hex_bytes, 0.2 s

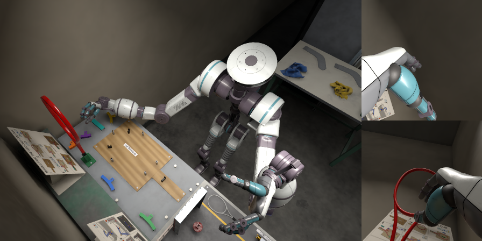R -552 1263 842, -29 1 -96, -1 -100 -1, 36, tips 21 30 153, 30 86 155, 6 86 155. L 169 691 180, -99 -15 -3, 2 -31 95, 119, tips 21 14 152, 30 -130 154, 6 -130 154. Base. Camera 1596, 4 83 56, 100 -5 0

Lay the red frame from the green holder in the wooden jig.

7DC7968037DC7B57ECB38800800800800800800800800800800800800800800800000800800800800800800800800800800800800
